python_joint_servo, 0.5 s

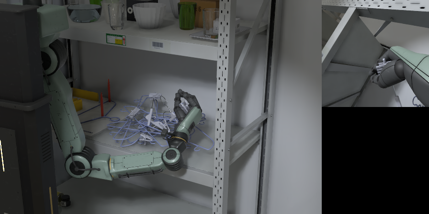R joints 70 8 93 128 -71 -1, 413 -354 269, 57 65 50, 53 -76 38, 0, tips 19 50 148, 31 62 150, 8 62 150, -14 49 73. Torso joints 497. Base. Camera -1274 -1101 901, 84 41 -35, 44 -90 -1
arm.servo_j([1.218, 0.137, 1.625, 2.233, -1.240, -0.024])
arm.gripper.move(0.000)
arm.move_thumb(0.019, 0.050, 0.148)
arm.move_index(0.031, 0.062, 0.150)
arm.move_middle(0.008, 0.062, 0.150)
arm.move_ring(-0.014, 0.049, 0.073)
torso.move(0.497)
base.move(0.000, 0.000, 0.000)

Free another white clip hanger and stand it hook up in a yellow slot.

arm.servo_j([1.183, 0.174, 1.883, 1.722, -1.087, 0.459])
arm.move_thumb(0.019, 0.051, 0.148)
arm.move_index(0.030, 0.060, 0.150)
arm.move_middle(0.008, 0.061, 0.149)
